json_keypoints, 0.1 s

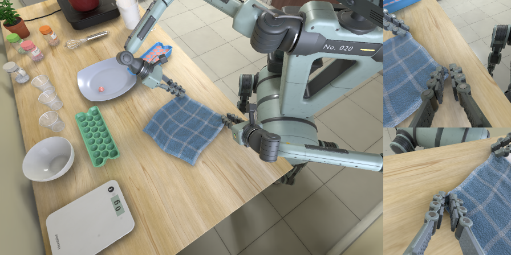R 134 -491 772, -9 71 -69, 99 14 1, 10. L 232 -291 772, -70 -42 -57, -50 86 -1, 13. Camera 645 -344 1378, -50 -10 -86, -16 99 -2
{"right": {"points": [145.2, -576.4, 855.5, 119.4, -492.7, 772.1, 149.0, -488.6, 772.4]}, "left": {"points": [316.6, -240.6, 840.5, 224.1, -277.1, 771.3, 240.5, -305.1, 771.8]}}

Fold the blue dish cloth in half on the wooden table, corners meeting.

{"right": {"points": [147.5, -576.3, 850.8, 122.8, -492.6, 767.5, 148.5, -489.1, 767.4]}, "left": {"points": [315.9, -243.7, 835.7, 225.0, -281.2, 765.7, 238.2, -304.0, 765.7]}}
